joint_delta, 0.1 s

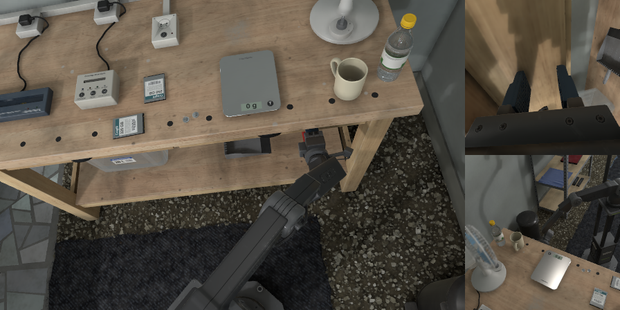R joints 0 85 53 116 49 129, 648 150 30, 68 68 -27, -19 -19 -96, 40. Camera 182 -128 1068, 22 37 -90, 65 -75 -15

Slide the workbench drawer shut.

R500499502497497500501
